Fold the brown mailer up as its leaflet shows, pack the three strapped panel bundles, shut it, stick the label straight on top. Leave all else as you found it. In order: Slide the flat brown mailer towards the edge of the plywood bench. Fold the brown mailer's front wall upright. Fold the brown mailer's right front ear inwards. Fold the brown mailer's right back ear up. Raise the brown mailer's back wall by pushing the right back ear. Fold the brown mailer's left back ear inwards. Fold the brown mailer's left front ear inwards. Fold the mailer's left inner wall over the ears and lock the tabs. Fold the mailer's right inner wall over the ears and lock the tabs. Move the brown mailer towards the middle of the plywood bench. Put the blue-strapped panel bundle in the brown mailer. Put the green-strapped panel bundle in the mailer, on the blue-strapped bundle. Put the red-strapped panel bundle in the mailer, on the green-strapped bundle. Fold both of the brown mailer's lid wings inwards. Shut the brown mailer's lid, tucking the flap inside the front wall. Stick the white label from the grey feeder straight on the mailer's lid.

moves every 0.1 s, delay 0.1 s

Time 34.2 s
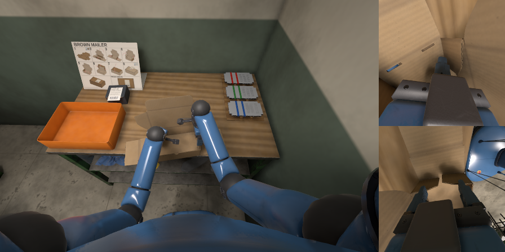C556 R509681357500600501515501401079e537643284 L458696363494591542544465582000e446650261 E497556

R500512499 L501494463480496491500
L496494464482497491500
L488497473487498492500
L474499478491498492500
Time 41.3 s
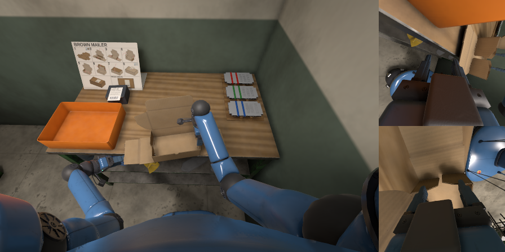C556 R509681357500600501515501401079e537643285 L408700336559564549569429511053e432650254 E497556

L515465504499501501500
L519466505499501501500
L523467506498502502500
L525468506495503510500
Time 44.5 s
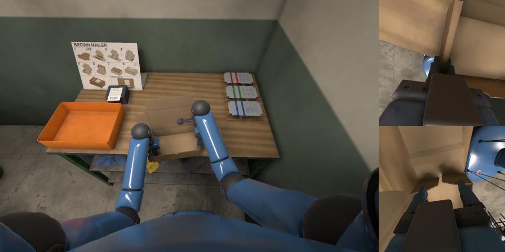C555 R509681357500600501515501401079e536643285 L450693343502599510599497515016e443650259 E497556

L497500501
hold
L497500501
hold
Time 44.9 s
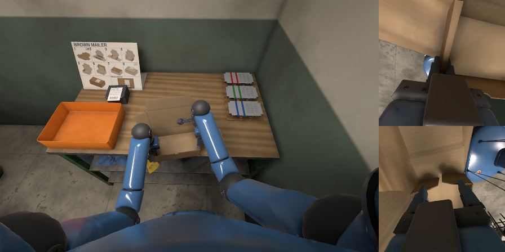C556 R509681357500600501515501401079e536643285 L450693342501600509599498515014e443650259 E497556

L498500501
L498501501499500502505
L497505501
L497509501
L497514500498500503500
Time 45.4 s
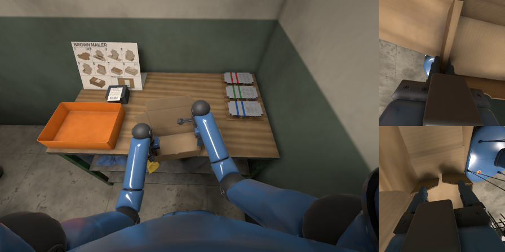C555 R509681357500600501515501401079e536643285 L450693343500600509599498515014e443650260 E497556

L496519500
L496523500
L496526500498500502505
L496522500498500502505
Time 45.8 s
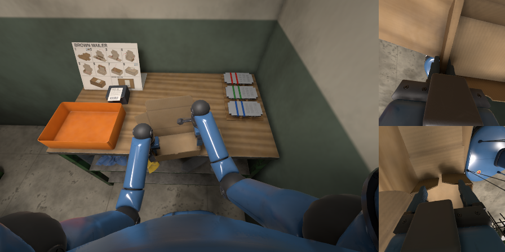C555 R508681358500600501515501401079e536643286 L449696343498600509599501515014e443650260 E497556

L497515500
L497510500499500501505
hold
hold
hold
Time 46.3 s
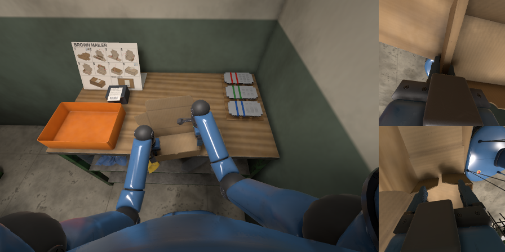C555 R508681357500600501515501401079e536643285 L449698343498600509599501515014e443650260 E497556

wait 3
R499494503502500501500 L497508500499500501490
R501478504504499502460 L497505500
R507470503508489505460 L498503501
R516474498509477508460 L498500501
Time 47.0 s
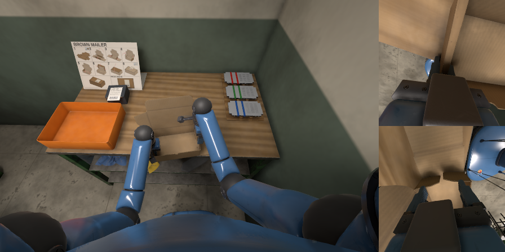C556 R510673357496600507522507403080e538644283 L449697342497600509599501515014e443650258 E497556

R528480494510470509500 L498500500499500498500
R537484492512467510460 L499499500500500495500
R540489493514466510460 L500500500501499494500
R541493495517466509461 L500500500501499493500
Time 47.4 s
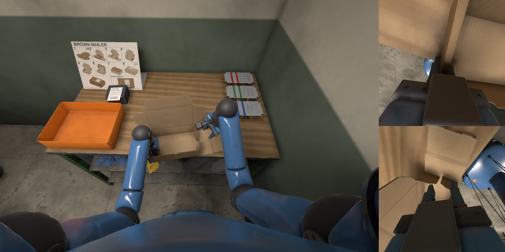C556 R525665354475595518561530427040e547648273 L449697342503600509599496515013e443650257 E497556

R542497497520467508500 L499500500501500492500
R543502499521468507500 L499499500501500492500
R539509501521469506500
R533515503520471505500
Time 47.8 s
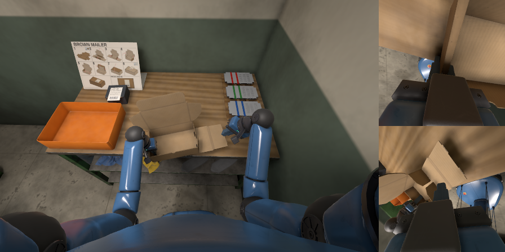C556 R543666353453583529581554477000e554650265 L449697342513599510598486515013e442650257 E497556

R525525505516479504500
R518533507512487502500
R510534506509491501500
R506528505507494500500
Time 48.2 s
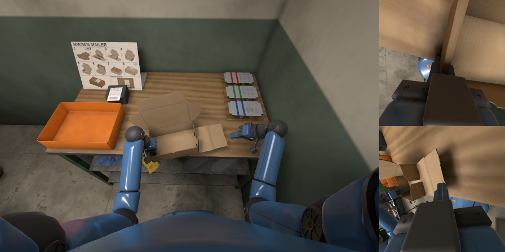C556 R551679355441575531580559508000e556650264 L449697342512599510598486515013e442650257 E497556

R504516503
R502505501501499499500
hold
hold
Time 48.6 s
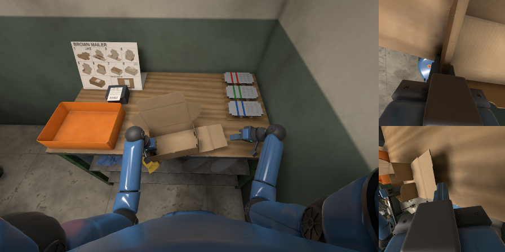C556 R553683356441574532580559512000e557649264 L449697342512599510598486515013e442650257 E497556

R499500499
hold
L500500499
L500500498
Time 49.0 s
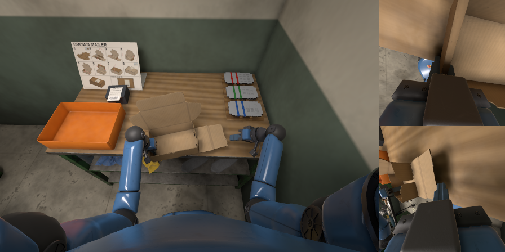C556 R552683356441574532580558512000e557650264 L449697342512599510598486515013e442650256 E497556

hold
L500499499500500499500
hold
hold
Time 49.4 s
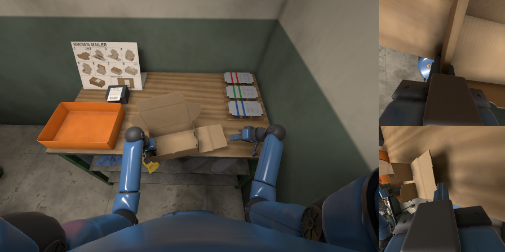C556 R552683356441574532580558512000e557650264 L449697341513599510598486515013e442650256 E497556

R497508502499500503500
R493516503498500504500
R491517504499500503500
R490513505
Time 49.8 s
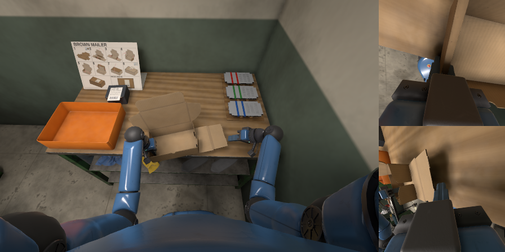C556 R550688357438572531578562511000e557649265 L449697341513599510598486515013e442650256 E497556

R490512505 L500500500
R490509504
R492496502
R495482500500500500540 L501500500500500500500
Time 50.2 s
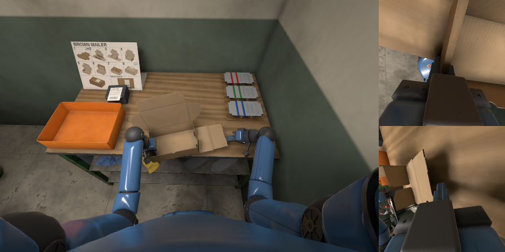C556 R546691359438572531578562511000e556649265 L449697341513599510598486515013e442650256 E497556

R494475499499499502540 L501501500500500504500
R490475498498499505540 L502503501499501508500
R484479498498499507540 L502504501499501509500
R480483498498498505540 L503505501499501509500
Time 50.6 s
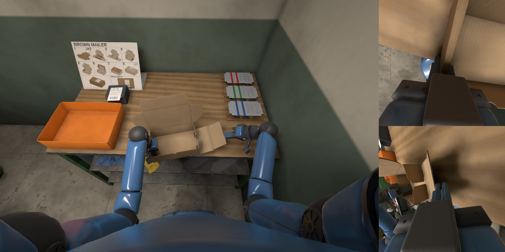C556 R541680359433569529574567511019e556649267 L449698342503599510599496515013e443650258 E497556

R479484498498497493534
R480482498499497481500
R479481498499497476500 L501505500500501500500
R477482498498497476500
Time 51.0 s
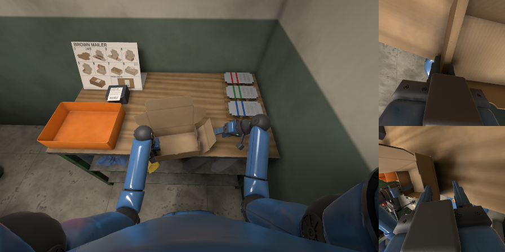C556 R533673358449583525586549513053e553649268 L449698342498600509599501515013e444650258 E497556

R472484497498498476500
R468487496498498476500
R467492496498498478500
R469498497497499482500
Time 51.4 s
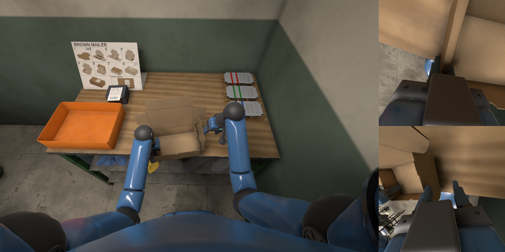C556 R519667356481596521598516515053e545647274 L449698342498600509599501515013e444650258 E497556

R473506497497500486500
R478511498498500489500
R482516498499500494500
R485520498
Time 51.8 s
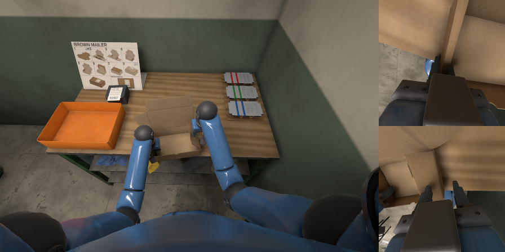C556 R509670354498598518599500514053e538646277 L449698342498600509599501515013e444650258 E497556

R489522499
R493522500
R496522500
R498521500
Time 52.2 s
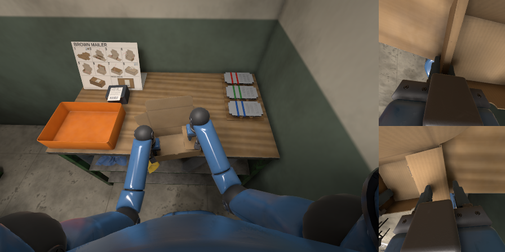C556 R505680354497598518599500514053e538647275 L449698342498600509599501515013e444650258 E497556

R499519500
R499519500499500500492
R501519501
R503519501500500500477
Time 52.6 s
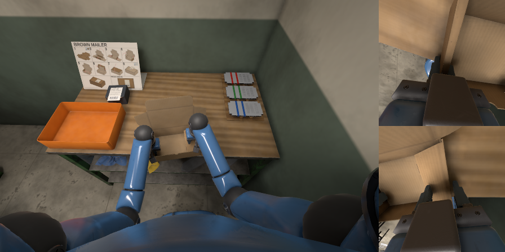C556 R505688354497599517599500514045e539647273 L449698342498600509599501515013e444650259 E497556

R506518502498500499500
R504520501496499500500
R506516502494500499500
R508509502494500499470
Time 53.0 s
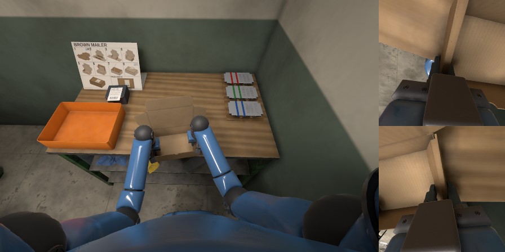C556 R507694354498599512599501515031e539647275 L450698342498600509599501515013e444650259 E497556

R508506502 L500505500500500500500
R507506501498500498500
R506505501
R504504501
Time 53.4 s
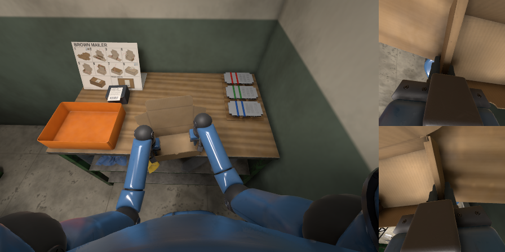C556 R508693355494599509599504515015e539646276 L449698343498600509599500515013e443650259 E497556

R503502500
R503500500
hold
hold
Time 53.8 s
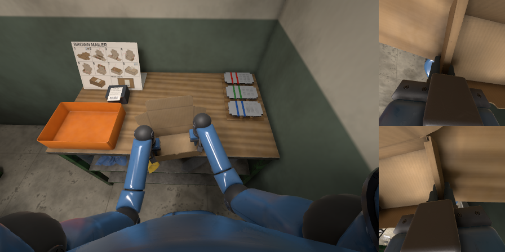C556 R509693354497600509599502515014e539646276 L450698342498600509599500515013e444650258 E497556

R502500501
hold
R502500501500500498505
R502504501
R502509501
R502514501
R502519501
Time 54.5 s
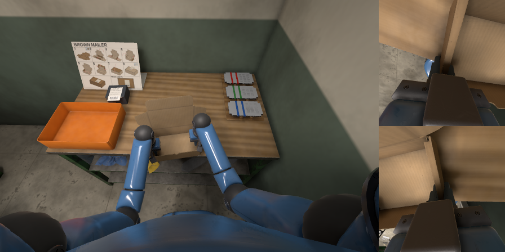C555 R509693355498600509599501515014e539646277 L450698343498600509599500515013e444650260 E497556

R502523501
R502526501499500499505
R502525500
R501517500499501499505
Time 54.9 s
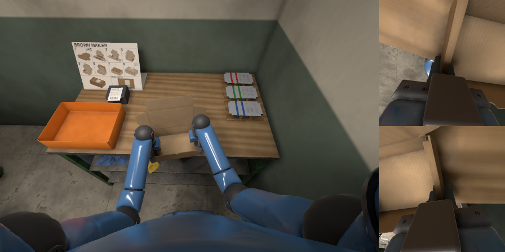C555 R509697355499600510599500515014e539647276 L450698343498600509599500515013e444650259 E497556

hold
hold
hold
hold
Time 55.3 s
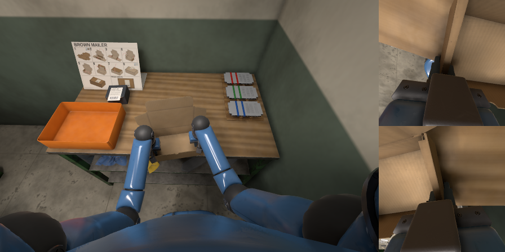C555 R509698355499600510599500515014e539646276 L450698343498600509599500515013e444650259 E497556

hold
hold
hold
R501503500499500500490 L499499500499500501500
R500495502500500500500 L497493500499500502500
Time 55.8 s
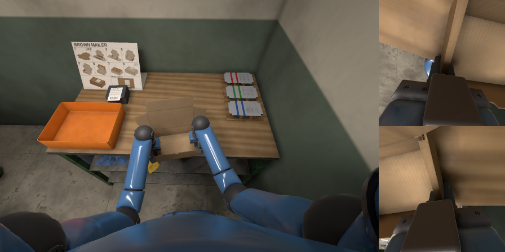C556 R509698355499600510599500515014e539647276 L450697342498600509599501515013e444650259 E497556

R496488508 L493487507
R492483515 L489484514
R488480520500501499500 L484481520499501501500
R486478524 L482479524
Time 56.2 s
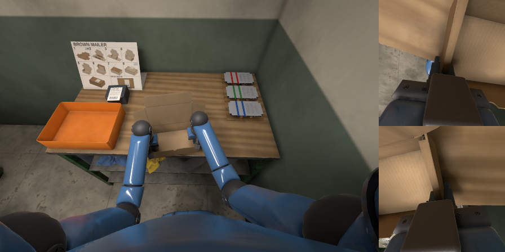C556 R505692360498600509599501514013e536644281 L446691347497600508599502515013e443649265 E497556

R485477526501501499500 L481478527500501501500
R485477526 L482479526
R487479523501501499500 L484480523
R490483518 L486483518500501501500
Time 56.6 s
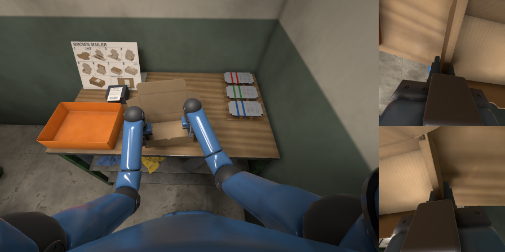C556 R498683370499600509599500513013e531637292 L439682358497600508599502513013e442645276 E497556

R495489510 L491490509
hold
hold
L499499500
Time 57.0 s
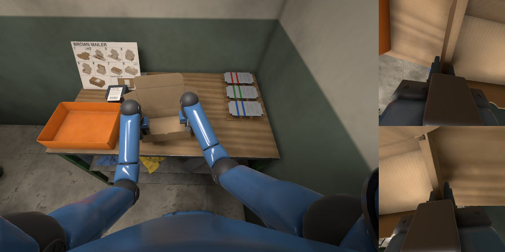C556 R497680372499600509599500513013e529636295 L437680361497600508599501513013e441644279 E497556

hold
B503498500
B508494499
L499500500 B515490498
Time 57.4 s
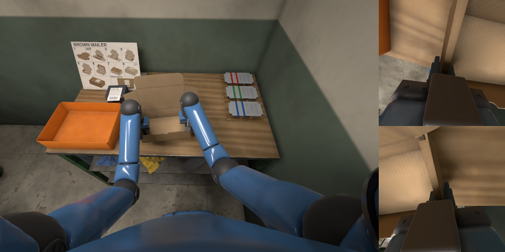C556 R497680373499600510599500513013e530636296 L438680361498600509599501513013e442644280 E497556

B520486498
B524483498
B528480497
B531478497
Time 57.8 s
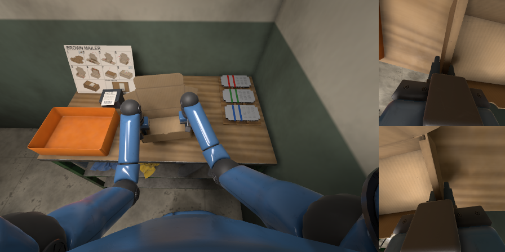C556 R497680372499600509599500513013e530636295 L437680361497600509599501513013e441644279 E497556

B532478497
B532478497
B531478496
B529479497
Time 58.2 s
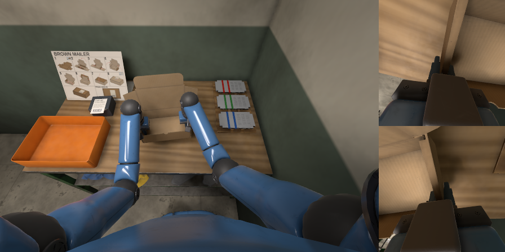C556 R497681372499600509599500513013e530636294 L437680361497600508599502513013e441644279 E497556

B526481497
B522484498
B518488498
B512492499
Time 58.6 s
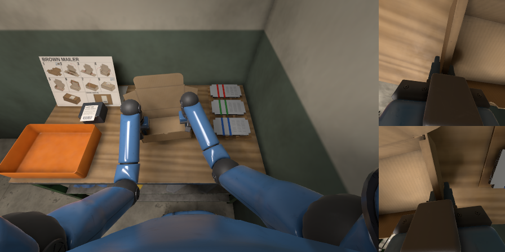C556 R496681372498600509599500513013e529636294 L437680361497600508599502513013e440644279 E497556

B506496499
hold
hold
hold
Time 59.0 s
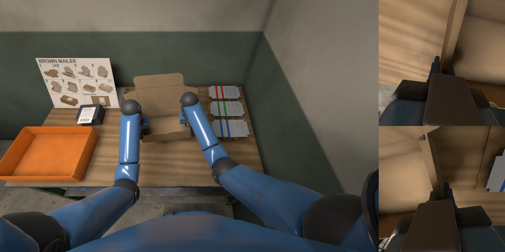C556 R497680372499600509599500513013e530636295 L437680361497600508599502513013e441644279 E497556

hold
hold
hold
hold
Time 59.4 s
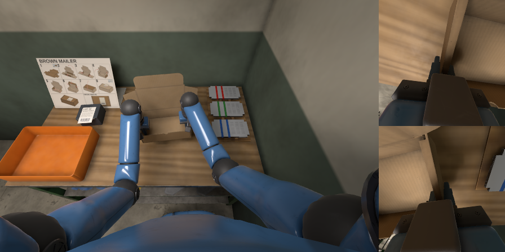C556 R496681372499600509599500513013e529636294 L437680361497600508599502513013e441644279 E497556

hold
R500499499500500500500 L500499499500500500500
R500502500 L500502500
R500509500e500509500 L500509500e500509500
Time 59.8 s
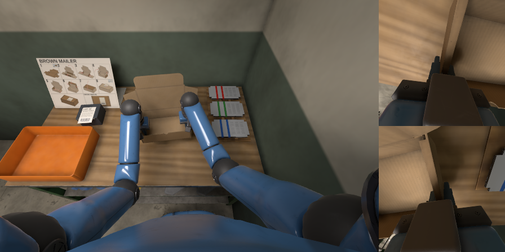C556 R497681372498600509599501513013e530636295 L437680361498600508599501513013e441644279 E497556

R500517500e500518500 L500518500e500518500
R500523500e500522499 L500523500e500522499
R500522501e500521500 L500523500e500521499
R500521500e500521500 L500522500e500521499
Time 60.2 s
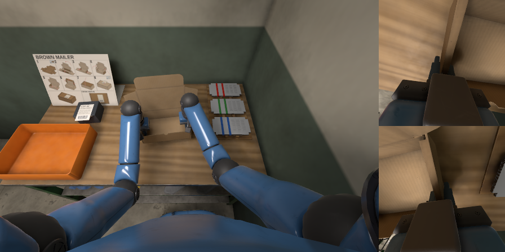C556 R497682372498600509599501513013e530636294 L437681361498600508599501513013e441644279 E497556

R500517500e500521500 L500518500e500521500
R500510500e499517501 L500510500e500517501
hold
hold
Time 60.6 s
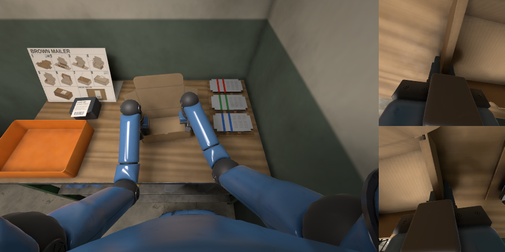C556 R497680372498600509599500513013e529636295 L437679361498600508599501513013e441644279 E497556

L500499499
hold
hold
R500503500 L500503500
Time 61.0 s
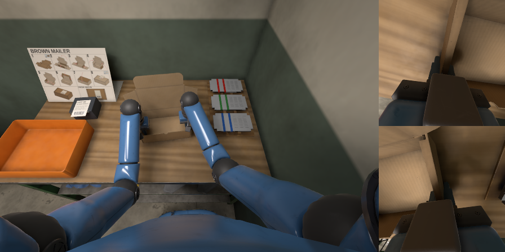C556 R497680372498600509599501513013e529636295 L437680361498600508599501513013e441644279 E497556

R500505500501500499500 L500506500
R500505499 L500507500501500500500
R500504499501500499513 L500506499
R500503499
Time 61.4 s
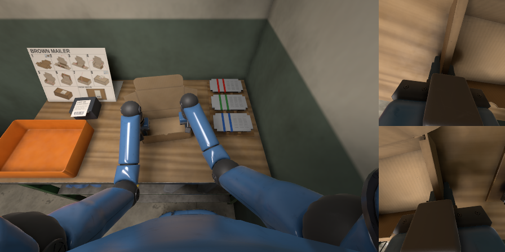C556 R497683372499600510599499513013e530636294 L437682361498600509599501513013e441644278 E497556

L500501500
hold
hold
hold
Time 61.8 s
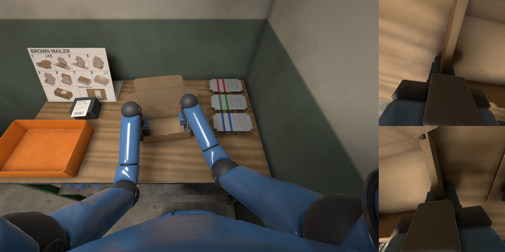C556 R497683372499599510599499513026e529636294 L437682361498600509599501513013e441644279 E497556

R500497500
R500477500
R500455500500499500500
R504447498506490499500
R510449496513479498500
